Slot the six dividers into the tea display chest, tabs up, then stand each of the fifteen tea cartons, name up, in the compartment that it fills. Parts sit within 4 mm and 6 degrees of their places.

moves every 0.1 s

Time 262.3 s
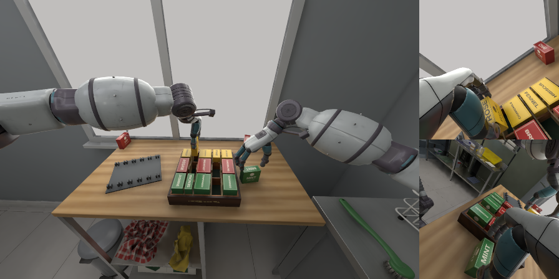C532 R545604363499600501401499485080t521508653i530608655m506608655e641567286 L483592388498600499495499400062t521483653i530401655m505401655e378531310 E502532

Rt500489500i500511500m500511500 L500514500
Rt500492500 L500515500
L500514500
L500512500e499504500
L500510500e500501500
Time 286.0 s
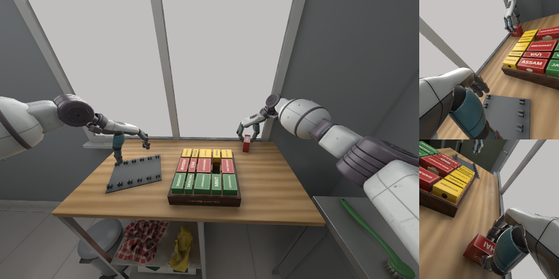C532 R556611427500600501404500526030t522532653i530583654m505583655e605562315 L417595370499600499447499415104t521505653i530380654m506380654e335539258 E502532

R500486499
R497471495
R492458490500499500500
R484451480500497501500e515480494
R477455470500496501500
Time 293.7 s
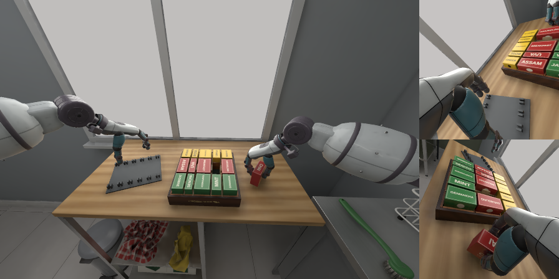C532 R553615361510599495417511554031t522532653i530583654m506583655e652561273 L417596370499600499447499415104t521505653i530380654m506380654e335539258 E502532

R500508500
R500509500
R500509500
R500506500
R499503500
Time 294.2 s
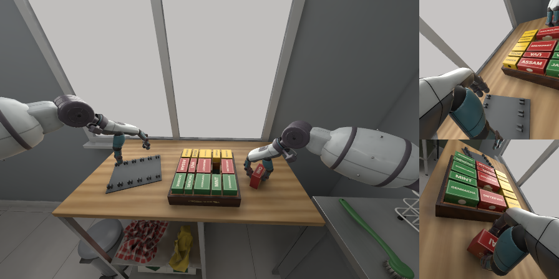C532 R553619361510599495417511554031t522532653i530583654m506583655e651563273 L417596370499600499447499415104t521505653i530380654m506380654e335539258 E502532

R499501500
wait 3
Rt501508498i500496499m500497499
R500499500t500499500i500499500m500499500
Ri500501500m500501500
R500500500
Rt500501500i500501500m500501500
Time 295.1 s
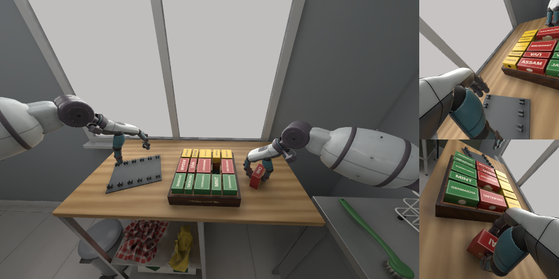C532 R553619361510599495417511554035t522529653i530585654m506584655e651563273 L417596370499600499447499415104t521505653i530380654m506380654e335539258 E502532

Rt500499500i500501500m500501500
R500498500t500495500i500505500m500505500
R500494500t500491499i500509500m500509499
R500485500t500490500i500511501m500511500
R499477501t500493500i500509500m500509500
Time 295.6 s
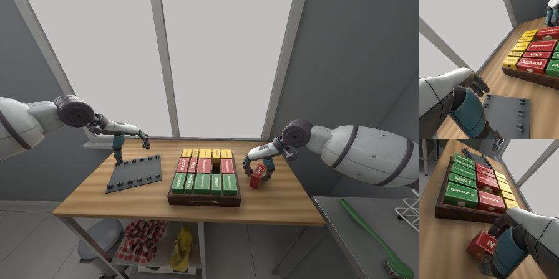C532 R553618361510599495417511554048t521523653i530592654m506591654e652562273 L417596370499600499447499415104t521505653i530380654m506380654e335539258 E502532

R498473501i500504500
R498475501e500489503
R499482500e500490502
R500490500
hold
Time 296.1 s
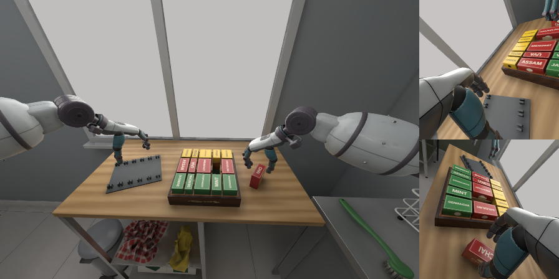C532 R552606362510599495417511554060t521518653i530598655m506598655e651558274 L417596370499600499447499415105t521505653i530380654m506380654e335539258 E502532

hold
hold
hold
R501503499502501504500t500505500i500497500m500496500
R503506498504503507500t500506500i500495500m500495500
R505510497504503508500t500506500i500495500m500495500
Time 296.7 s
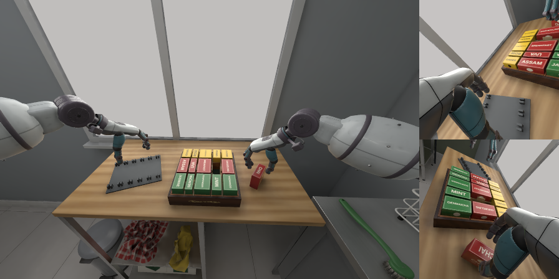C532 R553607362505600498418506556053t522522653i530595655m506595655e654559271 L417596370499600499447499415104t521505653i530380654m506380654e335539257 E502532

R503511497504502507500t500499500i500499500m499500500
R501511499t500504500i500498500m500498500
R500509500t499500500
R500506501t500502500m500499500
R500504500t500507499i500494499m500497499
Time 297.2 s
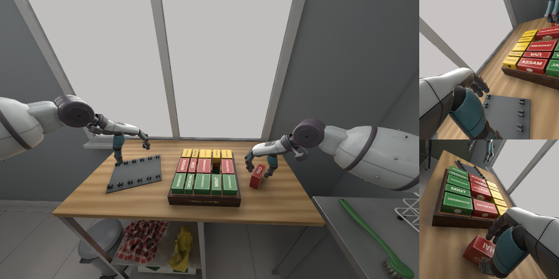C532 R553612361499600501418499558047t521524653i530592655m506592655e656562267 L417596370499600499447499415104t521505653i530380654m506380654e335539258 E502532

R500502500t500502500i500499500m500499500
Rt500499500
hold
hold
Rt500503500i500497500m500497500
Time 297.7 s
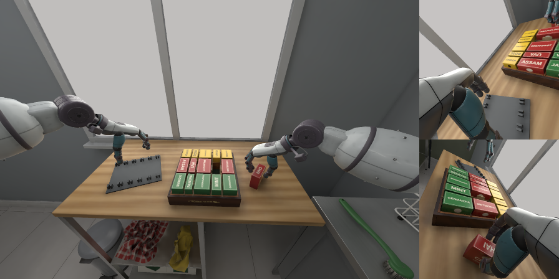C532 R553612361499600501418499558045t521526653i530591655m506591654e655562267 L417596370499600499447499415104t521505653i530380654m506380654e335539258 E502532

Rt500507500i500493500m500493500
Rt500510500i500490500m500490500 L500500500
Rt500501500i500499500m500499500
Rt501504499i500499499m500501499
Rt501511497i499496498m500499498
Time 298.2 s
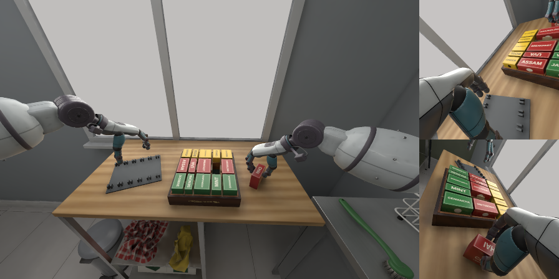C532 R553612361499600501418499558033t522531653i530585654m506586654e655562267 L417596370499600499447499415104t521505653i530380654m506380654e335539258 E502532

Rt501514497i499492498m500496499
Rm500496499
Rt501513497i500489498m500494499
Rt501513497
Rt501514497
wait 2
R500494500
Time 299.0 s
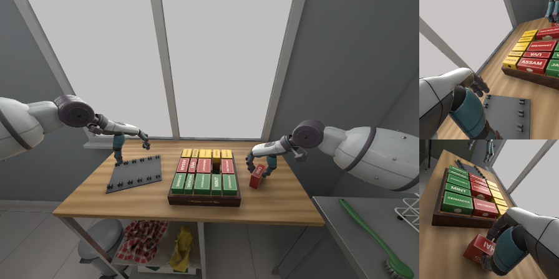C532 R553612361499600501418499558031t521533653i530584654m506584654e655562267 L417596370499600499447499415104t521505653i530380654m506380654e335539258 E502532

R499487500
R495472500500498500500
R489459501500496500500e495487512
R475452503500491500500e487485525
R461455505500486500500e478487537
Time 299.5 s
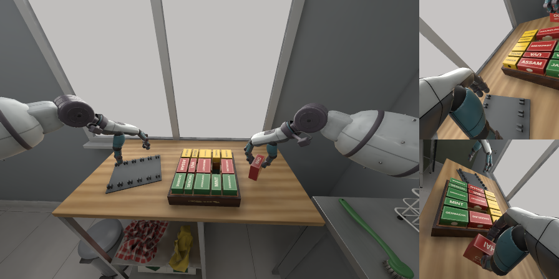C532 R548596362499600501415498552031t521533653i530584654m506584654e653557272 L417596370499600499447499415104t521505653i530380654m506380654e335539258 E502532

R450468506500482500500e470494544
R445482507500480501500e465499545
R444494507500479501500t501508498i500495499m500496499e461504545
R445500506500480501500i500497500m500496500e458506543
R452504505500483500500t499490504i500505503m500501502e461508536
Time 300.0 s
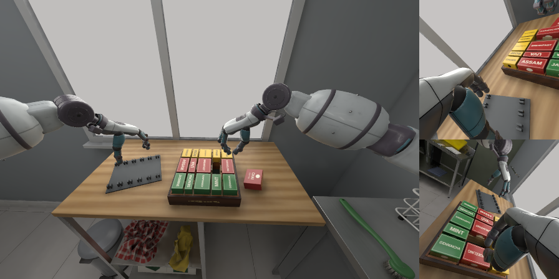C532 R520587365498600501402498519006t523549649i530572652m506577653e634557295 L417596370499600499447499415104t521505653i530380654m506380654e335539258 E502532

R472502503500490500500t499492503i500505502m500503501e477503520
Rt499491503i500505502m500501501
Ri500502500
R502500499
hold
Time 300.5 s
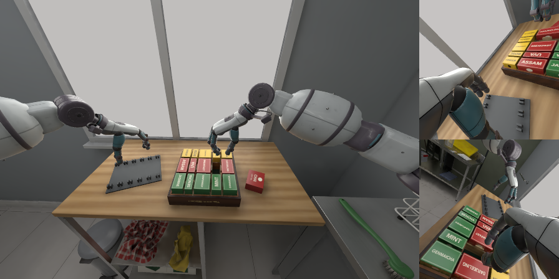C532 R513587365498600501401498510020t522538653i530579654m506579654e628558300 L417596370499600499447499415104t521505653i530380654m506380654e335539258 E502532

Rt500499500
hold
R501499500500501500500t500496500i500504500m500504500
R503498499499502500500t500492500i500507500m500507500
R507496499496507501500t500490500i500510500m500510500
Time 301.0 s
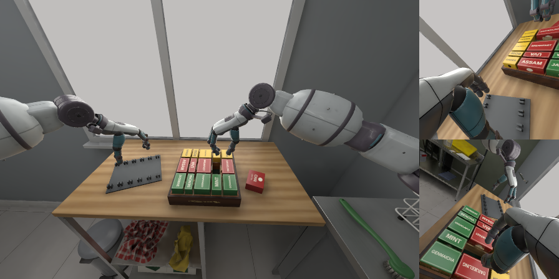C532 R513587365498600500401498512028t521534653i530582654m506582654e629557300 L417596370499600499447499415104t521505653i530380654m506380654e335539258 E502532

R511495498494512501500t500489500i500510500m500511500
R516494498492517502500t500489500i500511500m500511500
R520494497490520503500t500489500i500511500m500511500
R523494496489522504500t500489500i500511500m500510500
R523494496489523505500t500489500i500510500m500510500e522494478
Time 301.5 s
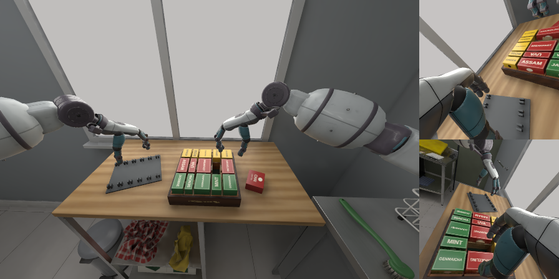C532 R522584363491599486409498542063t521517653i530600654m506600655e637556293 L417596370499600499447499415104t521505653i530380654m506380654e335539258 E502532

R522495496490522506500t500489500i500510500m500510500
R522497496491522506500t500489500i500510500m500511500
R523500495491522507500t500489500i500511500m500511500
R523501495491522508500t500489500i500511500m500511500
R523501495492522509500t500489500i500511500m500511500
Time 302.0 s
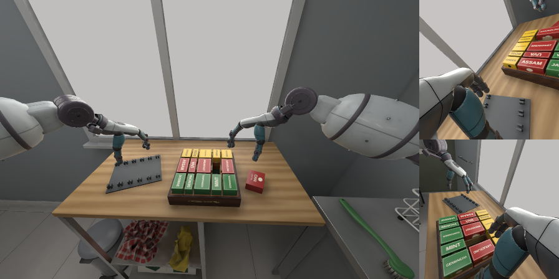C532 R533583361471593476434499575098t521499654i530618655m506617655e649556278 L417596370499600499447499415104t521505653i530380654m506380654e335539257 E502532

R523501495493522509500t500492500i500505501m500508500e524498464
R523501494494522510500i500503500e523496462
R523501493495523510500i500501500
R523502493496523511500
R523502493497522511500
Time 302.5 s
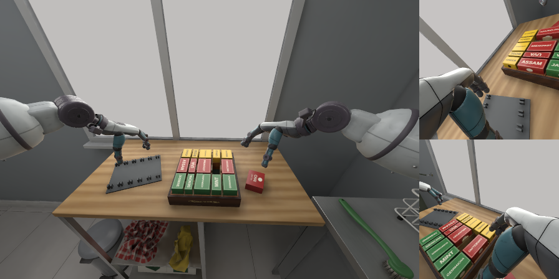C532 R543583358448584483467499594113t521491653i530625655m506625655e660555259 L417596370499600499447499415104t521505653i530380654m506380654e335539258 E502532

R523501492498522511500
R522502492498522511500
R522502492499522512500
R521502492500522512500
R521503492502522511500
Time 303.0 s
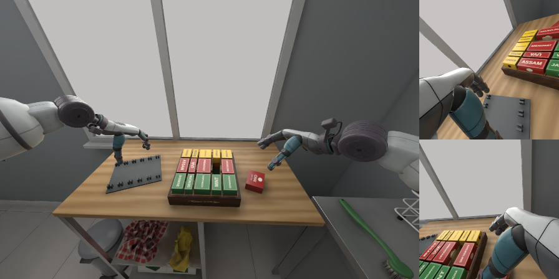C532 R555583355428569509512500599114t521491653i530625655m506625655e668553237 L417596370499600499447499415104t521505653i530380654m506380654e335539258 E502532

R519505492502521511500
R515515494502517509500
R510527496502512506500
R506539498501507504500
R502547500
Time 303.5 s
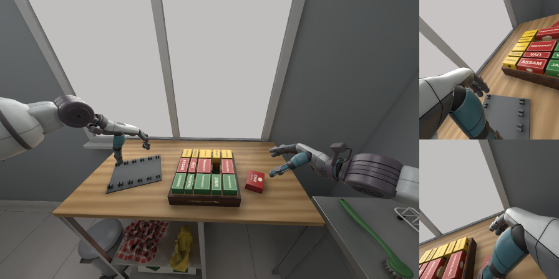C532 R563593353424557531538500593114t521491653i530625655m506625655e670554226 L417596370499600499447499415104t521505653i530380654m506380654e335539258 E502532

R501549501500501500500
R500547500e498512507
R500536500
R500521500
R500509499
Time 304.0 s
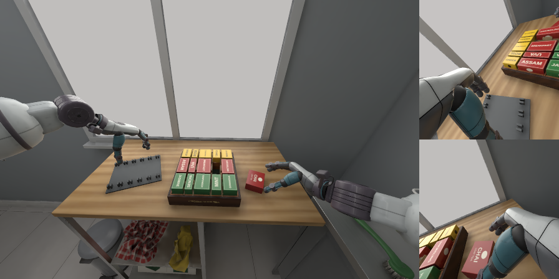C532 R563614353424557532538500592114t521491653i530625655m506625655e669560228 L417596370499600499447499415104t521505653i530380654m506380654e335539258 E502532

R500503499
hold
hold
R496503503t500502500i500498500m500498500
R492507505500500501500t500501500i500499500m500500499
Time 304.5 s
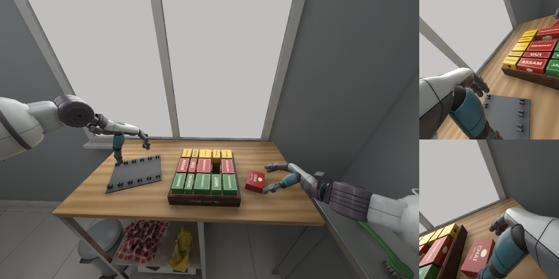C532 R561615354424557531538500592111t521492653i530624655m506624655e669561229 L417596370499600499447499415104t521505653i530380654m506380654e335539258 E502532

R491509506t500506501i500496501m500498500
R492508506t500502500i500498500m500498500
R493506505t500504501
R494505503t500509501i500495500m500496500
R491507504t500499499i500500499m500499500
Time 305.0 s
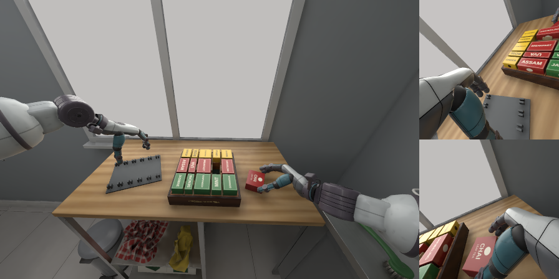C532 R558619356424557531538500592102t521498654i530620655m506622654e667565234 L417596370499600499447499415104t521505653i530380654m506380654e335539258 E502532

R488509505t500501500i500499500m500498500
R489508505t500494499i500503500m500501500
R493505503
hold
hold
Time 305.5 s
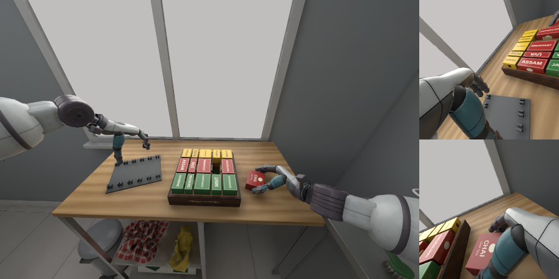C532 R554622358424557531538500592106t521495654i530621655m506621654e666569238 L417596370499600499447499415104t521505653i530380654m506380654e335539257 E502532

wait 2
Rt500501500m500498500
Rt500504500i500496500m500495500
Rt500508500i500493500m500491500
Rt500510500i500491500m500490500
Rt500510500i500490500m500495500
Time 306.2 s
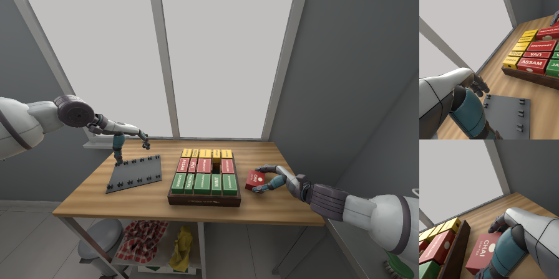C532 R554622358424557532538500592091t521502654i530614655m506613654e666569238 L417596370499600499447499415104t521505653i530380654m506380654e335539258 E502532

Rt500499500i500502500m500499500
Rt500508501i500498501m500497500
Rt501519501i500491501m500493500
Rt501526499i500484500m500491499
Rm500490499
Rt501524499i500485500m500489499
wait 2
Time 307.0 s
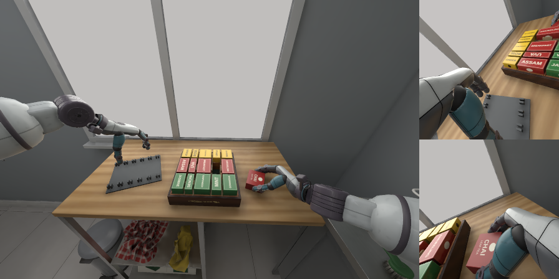C532 R554622358424557532538500592085t521506654i530611655m506612654e666569238 L417596370499600499447499415104t521505653i530380654m506380654e335539258 E502532

R500497500t501524499
R500494500
R500490500
R500488500500500499500
R499489501499500495500
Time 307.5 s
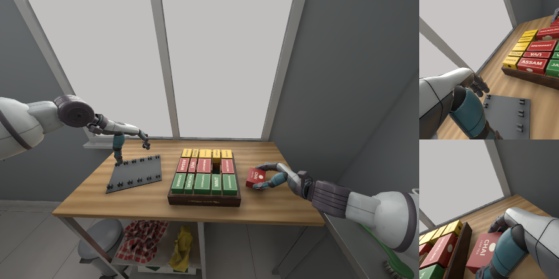C532 R554618358425558532538500592085t521506654i530611655m506612654e666568238 L417596370499600499447499415104t521505653i530380654m506380654e335539258 E502532

R498491501498499490500
R496493501497498487500e499488514
R496493501496497486500e498488516
R496493501496497485500
R496494501496497485500
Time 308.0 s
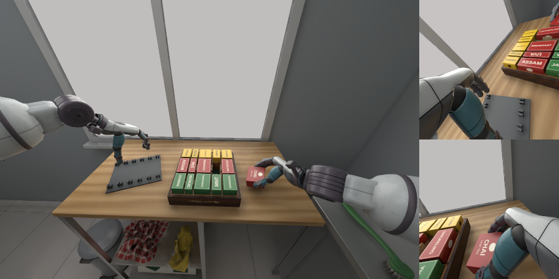C532 R552615358440576525534496594085t522506654i530611655m506612654e665563245 L417596370499600499447499415104t521505653i530380654m506380654e335539258 E502532

R496493501496497484500
R496493502496497483500
R495493502496497482500
R494494501496497482500
R494495501495497482500
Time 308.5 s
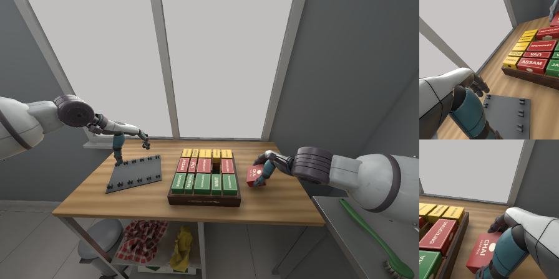C532 R551612358465592516528494596085t522506654i530611655m506612654e660561257 L417596370499600499447499415104t521505653i530380654m506380654e335539258 E502532

R495496501495497481500e485492533
R495497502496497481500e483491534
R494497502496497481500
R493499502495497481500
R493500502495497481500
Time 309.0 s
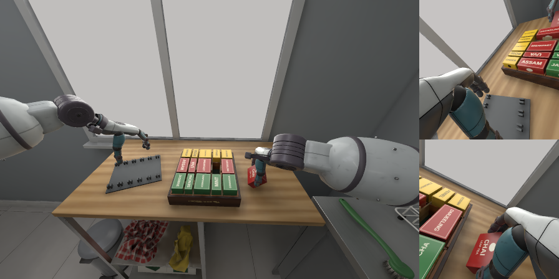C532 R550612358498600507520494598085t522506654i530611655m506612654e651558274 L417596370499600499447499415104t521505653i530380654m506380654e335539258 E502532

R494501502496498482500
R494501502496498482500e476492532
R494502502496497482500e475491531
R494502502496497483500e475492529
R494504501496497483500e476493527
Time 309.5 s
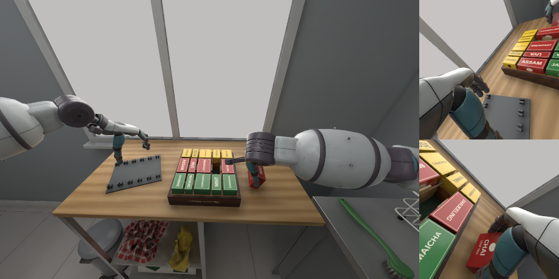C532 R548613359529596500514496599085t522506654i530611655m506612654e639555290 L417596370499600499447499415104t521505653i530380654m506380654e335539258 E502532

R495504501496498484500
R495503501496498485500
R495504501496498485500
R496504501497498486500
R496503501498498488500
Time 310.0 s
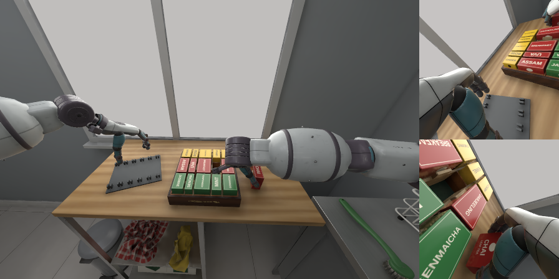C532 R547614359553585496509499600085t522506654i530611655m506612654e627552302 L417596370499600499447499415104t521505653i530380654m506380654e335539258 E502532

R498502500498498493500
R499501500499499497500
hold
hold
R500503500
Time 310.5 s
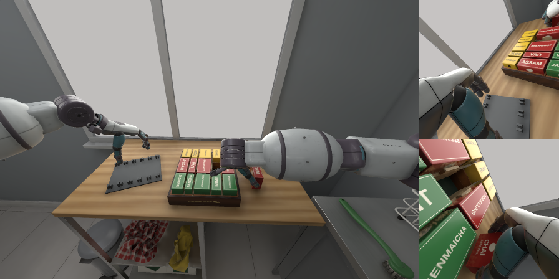C532 R547615359557582496508500600085t522506654i530611655m506612654e624552304 L417596370499600499447499415104t521505653i530380654m506380654e335539258 E502532

R499505500
R500506500
R500505501500500499500
R500504501
hold
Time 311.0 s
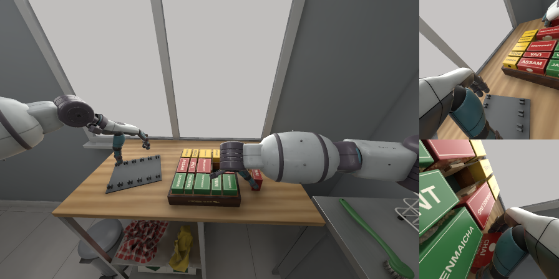C532 R547617359558581496508500600085t522506654i530611655m506612654e623554305 L417596370499600499447499415104t521505653i530380654m506380654e335539258 E502532

R500501500
hold
Rt499524499m501490500
R500499500
Rt500518499i499489500m500492499
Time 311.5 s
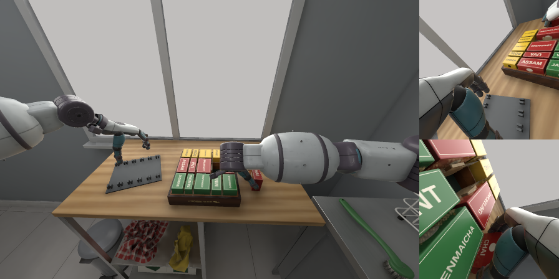C532 R547618359558582496508500600085t521506654i530611655m506612655e623554305 L417596370499600499447499415104t521505653i530380654m506380654e335539258 E502532

Rt500506500i500496500m500497499
R499499500t501500500i500501500m499500500
Rt501500500m500501500
R500500500i500501500m500501500
R501501500t500500501i500501500m500501500
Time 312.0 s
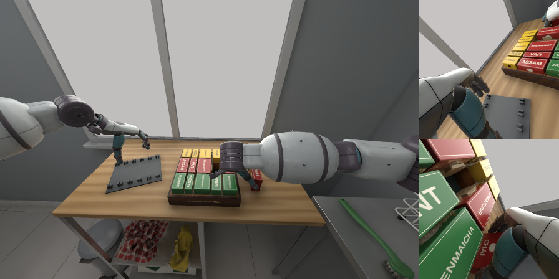C532 R547618359558582496508500600090t522503653i530613655m506614654e623554305 L417596370499600499447499415104t521505653i530380654m506380654e335539258 E502532

R501500500499500501500t500498501i500503501m500503500
R501498500500500504500t500493500i500507500m500508500e507497495
R502497500501500508500t500491499i500509499m500509500e513497490
R504495500501500513500i500506499
R505494499501501517500
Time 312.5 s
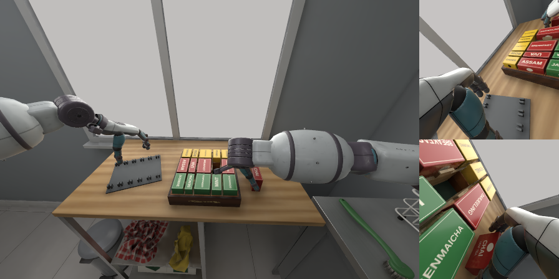C532 R547616360546589496508500600109t522494653i530623655m506623654e628553301 L417596370499600499447499415104t521505653i530380654m506380654e335539258 E502532

R506492499502501519500
R506493500502501519500
R506494500502500519500
R506495500502500519500e527502469
R505495500502501517500
